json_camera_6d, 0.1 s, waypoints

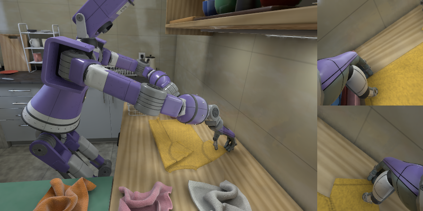R 302 200 883, -4 92 38, 98 -4 19, 35, tips 15 22 124, 21 72 125, 4 71 125, -12 72 122. L 166 90 1134, -4 92 38, -98 4 -19, 35, tips 15 -22 124, 21 -72 125, 4 -71 126, -12 -72 122. Base. Camera 528, 4 -92 -38
{"right": {"position": [0.302, 0.200, 0.883], "rotation": [-0.188, -0.385, 0.904, 0.982, -0.039, 0.187], "gripper": 0.035, "thumb": [0.015, 0.022, 0.124], "index": [0.021, 0.072, 0.125], "middle": [0.004, 0.071, 0.125], "ring": [-0.012, 0.072, 0.122]}, "left": {"position": [0.166, 0.090, 1.134], "rotation": [0.187, 0.383, -0.905, -0.982, 0.039, -0.186], "gripper": 0.035, "thumb": [0.015, -0.022, 0.124], "index": [0.021, -0.072, 0.125], "middle": [0.004, -0.071, 0.126], "ring": [-0.012, -0.072, 0.122]}, "base": [0.000, 0.000, 0.000]}

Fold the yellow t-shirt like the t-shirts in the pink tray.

{"right": {"position": [0.301, 0.201, 0.883], "rotation": [-0.188, -0.384, 0.904, 0.981, -0.034, 0.190], "gripper": 0.029, "thumb": [0.015, 0.027, 0.124], "index": [0.021, 0.068, 0.125], "middle": [0.004, 0.067, 0.125], "ring": [-0.012, 0.067, 0.122]}, "left": {"position": [0.165, 0.091, 1.135], "rotation": [0.188, 0.386, -0.903, -0.981, 0.031, -0.190], "gripper": 0.029, "thumb": [0.015, -0.026, 0.124], "index": [0.021, -0.068, 0.125], "middle": [0.004, -0.065, 0.125], "ring": [-0.012, -0.067, 0.122]}, "base": [0.000, 0.000, 0.000]}
